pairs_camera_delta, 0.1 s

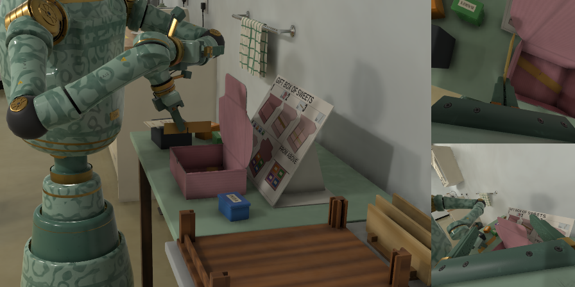R -43 -230 1485, 45 -17 88, 89 13 -43, 110. L -105 -51 1830, 34 84 42, 38 29 -88, 2. Base. Camera 1412, 1 -95 -30

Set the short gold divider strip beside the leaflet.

R: position x=+0 y=+0 z=+0 | L: position x=+7 y=+9 z=+55 rotation rx=+0.6 ry=-2.6 rz=+1.7 grip=-2 | base forward=+0 left=+0 turn_left=+0.0
